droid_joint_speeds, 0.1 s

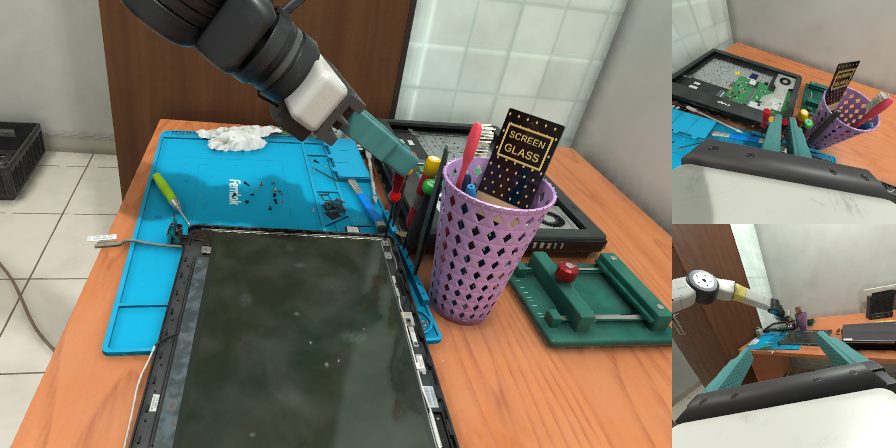R joints 18 40 1 123 87 77 14, 562 -24 256, 30 95 -7, 95 -30 1, 110. L joints 38 67 16 53 80 -29 -87, 804 685 117, 48 66 -58, 81 -59 0, 11. Camera 1041 243 343, -48 69 -54, 77 62 12

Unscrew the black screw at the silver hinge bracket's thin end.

[0.00, 0.00, 0.00, 0.00, 0.00, 0.00, 0.00, 0.00, -0.23, 0.32, 0.08, -0.66, 0.42, -0.70, -0.07, 1.00]
